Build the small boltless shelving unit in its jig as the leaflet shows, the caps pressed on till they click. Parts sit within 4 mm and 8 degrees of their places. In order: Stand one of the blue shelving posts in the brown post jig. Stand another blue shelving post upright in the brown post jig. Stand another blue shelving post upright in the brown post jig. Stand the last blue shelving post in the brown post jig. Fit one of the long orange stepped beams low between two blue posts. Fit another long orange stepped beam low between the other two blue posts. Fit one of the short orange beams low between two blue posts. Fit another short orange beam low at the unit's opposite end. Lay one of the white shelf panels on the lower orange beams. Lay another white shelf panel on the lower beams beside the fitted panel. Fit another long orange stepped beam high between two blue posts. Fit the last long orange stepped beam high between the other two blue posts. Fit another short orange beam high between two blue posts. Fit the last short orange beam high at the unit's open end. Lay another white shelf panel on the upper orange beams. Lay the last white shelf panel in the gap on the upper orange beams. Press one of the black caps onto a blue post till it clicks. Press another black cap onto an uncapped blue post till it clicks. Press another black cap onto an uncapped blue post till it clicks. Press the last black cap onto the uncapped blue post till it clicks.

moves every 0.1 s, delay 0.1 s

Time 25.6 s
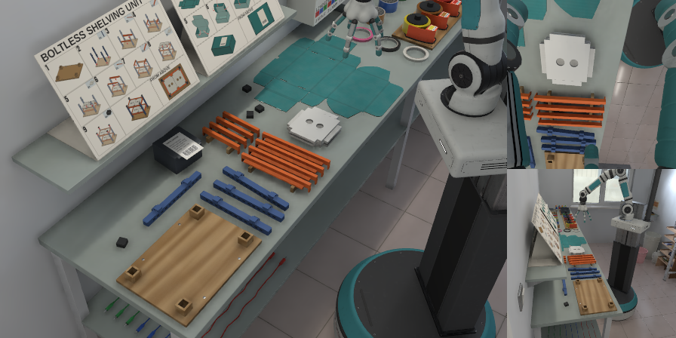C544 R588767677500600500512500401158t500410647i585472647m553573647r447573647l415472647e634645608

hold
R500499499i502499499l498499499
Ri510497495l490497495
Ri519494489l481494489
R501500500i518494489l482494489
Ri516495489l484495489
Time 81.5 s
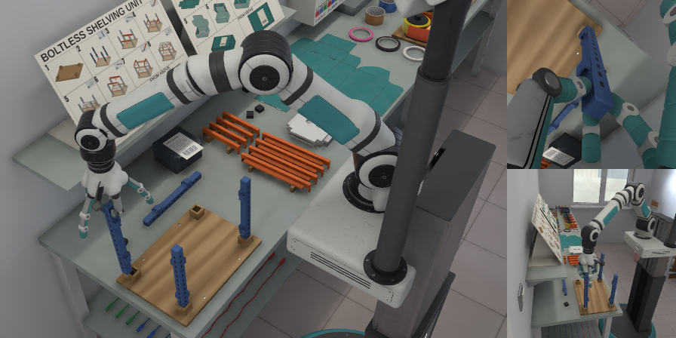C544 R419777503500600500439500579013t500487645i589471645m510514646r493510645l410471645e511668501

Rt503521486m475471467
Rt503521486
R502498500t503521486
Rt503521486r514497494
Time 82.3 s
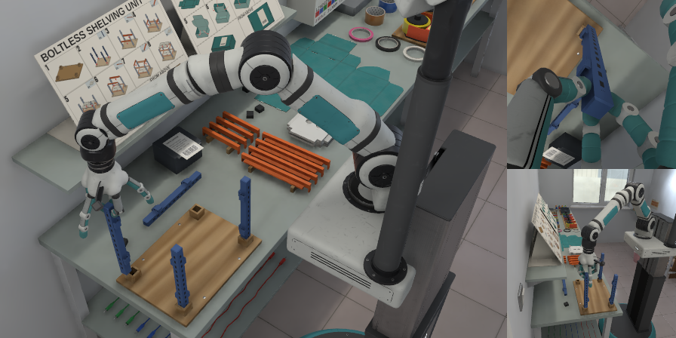C544 R419777503500600500439500579013t500486645i589471645m510514646r493510645l410471645e511668501

R503499501t503521486
R504500503500501500500t503521486
R506500505t503521486r514498494
R507500507500502500500t503521486
R507500507500503500500t503521486
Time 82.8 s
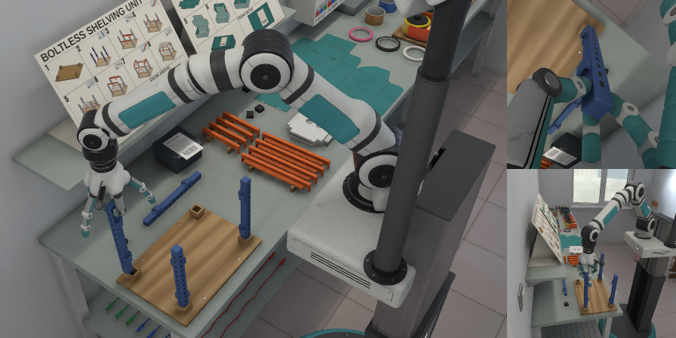C544 R420777504500600500440500580013t500486645i589471645m510514646r493510645l410471645e511668502

R506501506t503520486
R505501505500502500500t503520486
R503501503t503520487
R502500501t503520487
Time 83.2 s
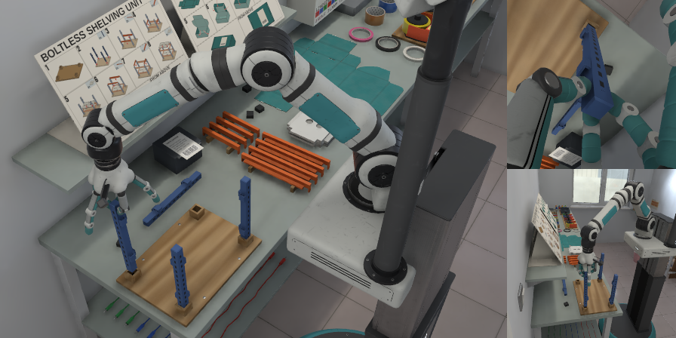C544 R422778507500600500443500582013t500486645i589471645m510514646r493510645l410471645e512667503

Rt503520487r514499495
Rt503520487
Rt503520486m475471466
Rt503520486
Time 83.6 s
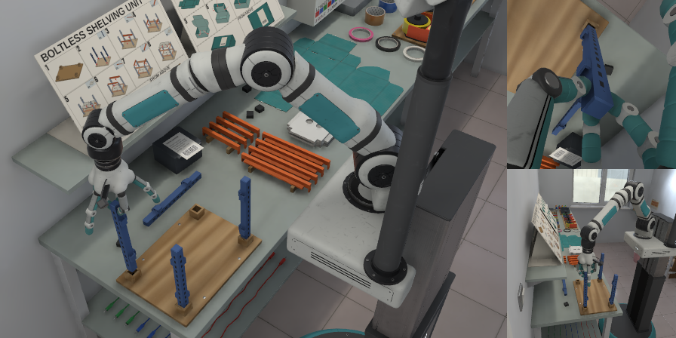C544 R422779507500600500443500582013t500486645i589471645m510514646r493510645l410471645e512667503

R502499500t503520487m475471467
R502500499t503520487m475472468
R502501499t503520487
R502502500t503520486m475471467r513499495
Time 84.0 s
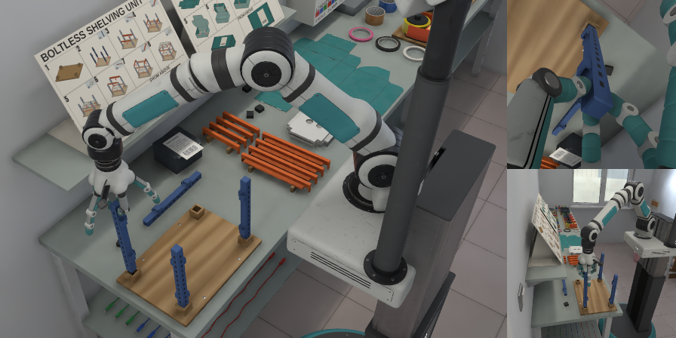C544 R422779507500600500443500582013t500486645i589471645m510514646r493510645l410471645e512667503

R502502500t503520487
R502503500t503520487
R502504500t503520486
R503504500t503520486
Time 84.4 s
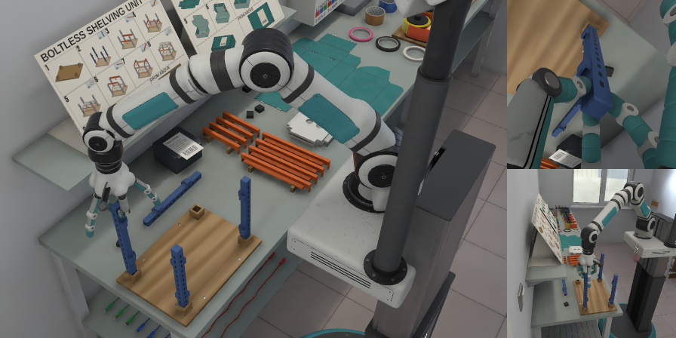C544 R422781506500600500443500582013t500486645i589471645m510514646r492510645l410471645e511668503

R503504499t503520486
R504503499t503520486
R505503499t503520486m476471467
R505502499t503520486
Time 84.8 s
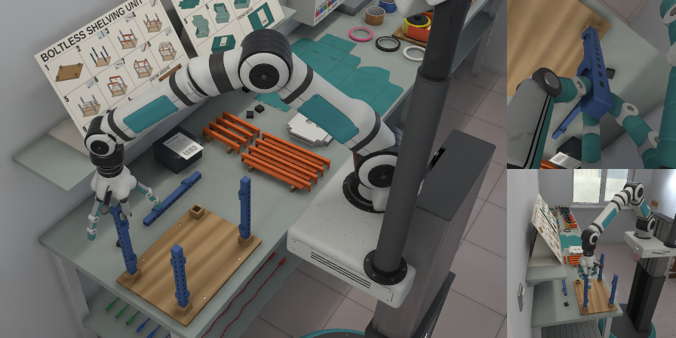C544 R423783506500600500443500582013t500486645i589471645m510514646r492510645l410471645e511668502

R505503498t503520486
R504503498t503521487m476471468
R503504499t503521486
R503504500t503521486
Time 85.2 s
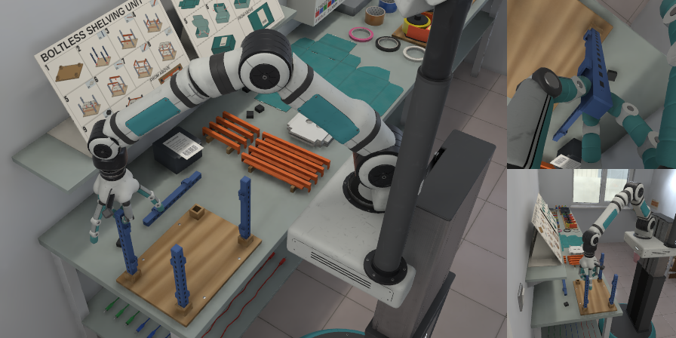C544 R424786505500600500443500582013t500486646i589471645m510514646r493510645l410471645e511668502

R502504501t503521486m476471467r513500496
R502503501t503521486
R502502500t503521486
R502500500t503521486m476471468
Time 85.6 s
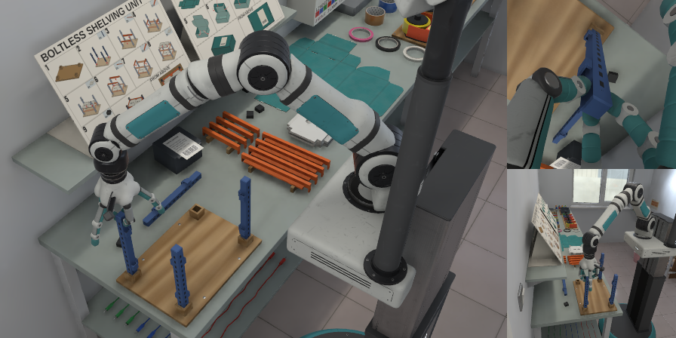C544 R424788505500600500443500582013t500486646i589471645m510513646r492510645l410471645e510669502

Rt503521486m477472469
Rt503521486
Rt502518488m479475474r510499496
Rt501508496m490488492r504500499
Rt500499500m500499500r500501500
Rm500501500
Rr500501500
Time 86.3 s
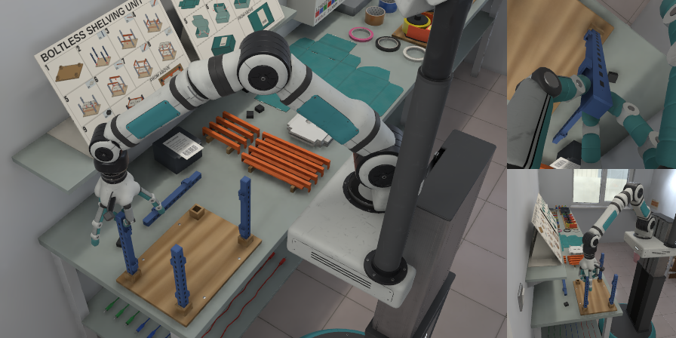C544 R424788505500600500443500582016t500484646i589471645m511515647r492511645l410471645e510669502

Rt500500499m500500499r500501500
Rt500498500i502499499m501501499r498503500l498500499
Rt500493500i507498497m503504499r495507500l493498497
Rt500489500i512496493m505507500r494509501l485495492
Rt500492501i513496492m504506501l485495490
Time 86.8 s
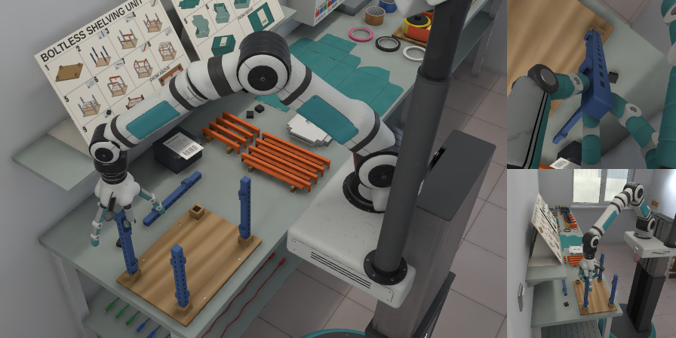C544 R424788505500600500443500582024t500480646i593470643m513518645r489515645l406470643e510669502

Ri513496491m502503501
Ri510497493m500500501l495498496
Ri507497495l495498496
R501496500i505498496
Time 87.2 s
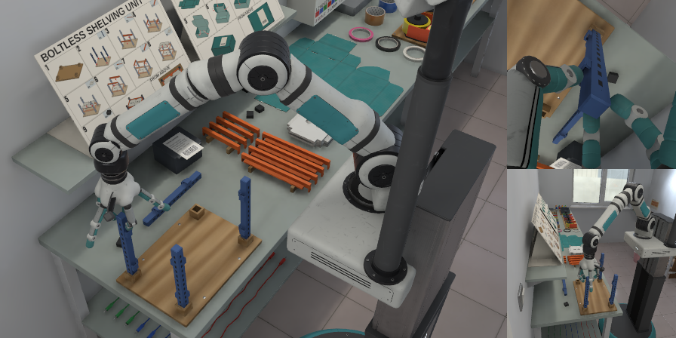C544 R424788505500600500443500582036t500473647i606466635m516522646r485520646l397466637e510669502

R501492500i505498496l496499497
R502487500l496499496
R502484501
R502483501l496499496
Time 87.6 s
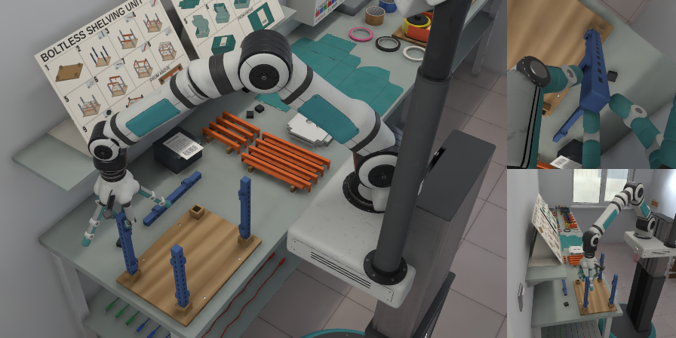C544 R424784505500600500443500582036t500473647i613463629m515521647r485520646l392465634e512667502

R502483501t500502500m499499500l495498495
R511489512500497503500l496499497
R524498526501494506500
R536506536500491507500l496499496
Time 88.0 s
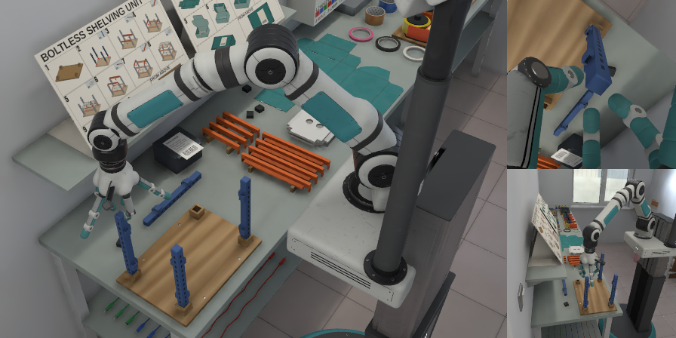C544 R427779509497600500440498580034t500475647i613463629m515520647r485520646l390464632e517662504

R542512539500488506500
R538520542500488504500
R531527543501490503500
R521534544502492502500
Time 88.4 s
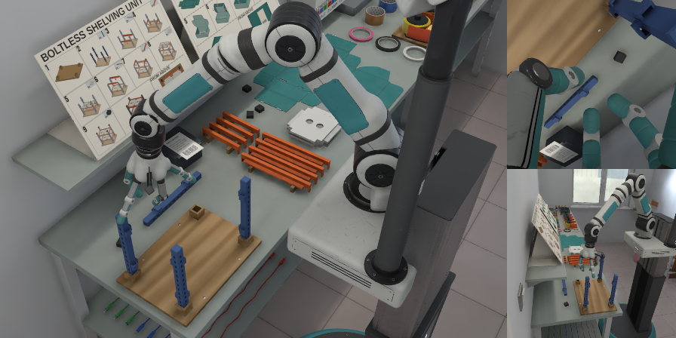C544 R442786526489599499429493570034t500475647i613463629m514520647r485520646l388464629e524657512

R512538544503495501500
R505540543504497501500
R502541542504498501500
R501542542504498500500
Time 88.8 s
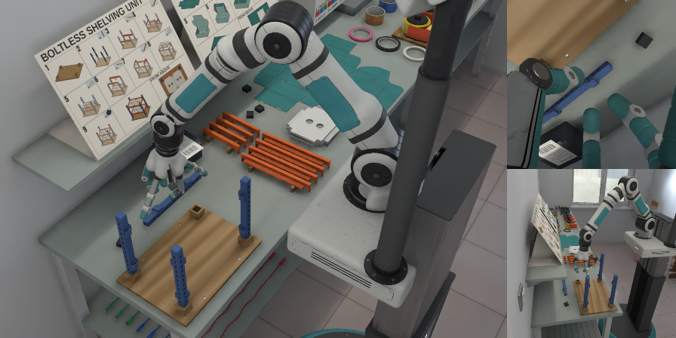C544 R446803545487599502424489564034t500475647i613463629m514520647r485520646l387464629e517666522

R500543542503498500500
R499543541503498501500
R499543540504498501500
R499543539504497501500
